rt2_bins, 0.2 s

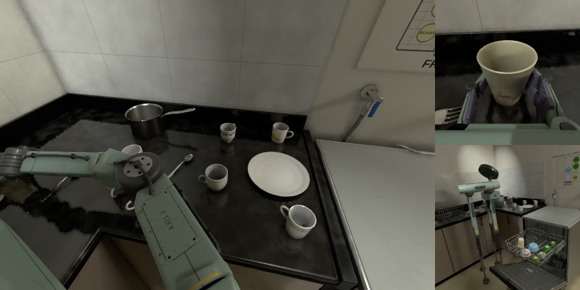R 208 889 907, -20 90 -37, 98 22 0, 66. Base. Head 32 39. Camera 229 45 1342, 66 41 -63, 52 -85 0

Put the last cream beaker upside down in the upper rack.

0 128 128 129 128 128 128 121 128 128 128 128 128
